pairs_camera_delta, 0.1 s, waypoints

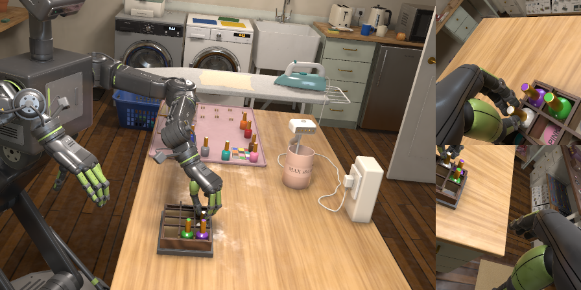R -309 106 1070, -10 91 41, 97 19 -18, 96, tips 15 -12 123, 21 106 124, 4 106 125, -13 107 122, -28 104 102. L -38 182 1279, -5 93 36, -87 -22 44, 6, tips 15 -36 124, 24 -59 126, 6 -55 125, -10 -43 57, -22 -41 52. Base. Camera 1626, 11 -91 -41

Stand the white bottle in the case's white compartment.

R: position x=+0 y=+0 z=+0 rotation rx=-0.3 ry=+0.2 rz=+0.3 thumb thumb_x=+0 thumb_y=+0 thumb_z=+0 | L: position x=+0 y=+2 z=+2 rotation rx=+0.2 ry=-0.1 rz=+0.1 grip=+13 thumb thumb_x=+0 thumb_y=+7 thumb_z=+0 index index_x=+0 index_y=-7 index_z=+0 middle middle_x=+0 middle_y=-9 middle_z=+1 ring ring_x=+0 ring_y=+1 ring_z=+3 little little_x=+1 little_y=+2 little_z=+3 | base forward=+0 left=+0 turn_left=+0.0
